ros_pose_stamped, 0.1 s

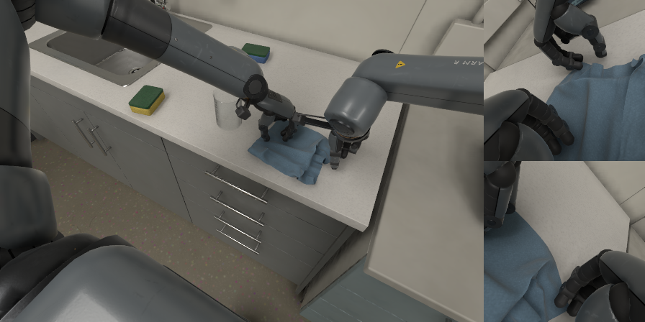R 558 29 20, -11 -16 -98, 99 2 -11, 29, tips 17 24 123, 25 68 124, 6 70 124, -13 40 67. L 554 189 16, 0 1 -100, -64 77 0, 31, tips 17 -23 124, 26 -70 125, 6 -70 124, -13 -40 67. Camera 115 38 489, 54 31 -79, 50 -87 0
right_pose: {position: {x: 0.5580, y: 0.0293, z: 0.0198}, orientation: {x: 0.694, y: 0.713, z: -0.094, w: 0.016}}
right_gripper: {position: 0.0289}
right_thumb: {thumb_x: 0.0167, thumb_y: 0.0239, thumb_z: 0.1235}
right_index: {index_x: 0.0255, index_y: 0.0685, index_z: 0.1242}
right_middle: {middle_x: 0.0056, middle_y: 0.0701, middle_z: 0.1244}
right_ring: {ring_x: -0.0131, ring_y: 0.0403, ring_z: 0.0670}
left_pose: {position: {x: 0.5541, y: 0.1892, z: 0.0165}, orientation: {x: -0.338, y: 0.941, z: 0.002, w: 0.002}}
left_gripper: {position: 0.0306}
left_thumb: {thumb_x: 0.0172, thumb_y: -0.0233, thumb_z: 0.1236}
left_index: {index_x: 0.0257, index_y: -0.0704, index_z: 0.1246}
left_middle: {middle_x: 0.0056, middle_y: -0.0705, middle_z: 0.1245}
left_ring: {ring_x: -0.0131, ring_y: -0.0404, ring_z: 0.0665}

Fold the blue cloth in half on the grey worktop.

right_pose: {position: {x: 0.5682, y: 0.0240, z: 0.0187}, orientation: {x: 0.694, y: 0.713, z: -0.096, w: 0.015}}
right_gripper: {position: 0.0298}
right_thumb: {thumb_x: 0.0165, thumb_y: 0.0240, thumb_z: 0.1239}
right_index: {index_x: 0.0255, index_y: 0.0700, index_z: 0.1247}
right_middle: {middle_x: 0.0056, middle_y: 0.0696, middle_z: 0.1249}
right_ring: {ring_x: -0.0132, ring_y: 0.0397, ring_z: 0.0668}
left_pose: {position: {x: 0.5542, y: 0.1893, z: 0.0151}, orientation: {x: -0.338, y: 0.941, z: 0.004, w: 0.001}}
left_gripper: {position: 0.0304}
left_thumb: {thumb_x: 0.0172, thumb_y: -0.0231, thumb_z: 0.1236}
left_index: {index_x: 0.0259, index_y: -0.0704, index_z: 0.1247}
left_middle: {middle_x: 0.0056, middle_y: -0.0704, middle_z: 0.1245}
left_ring: {ring_x: -0.0134, ring_y: -0.0404, ring_z: 0.0666}
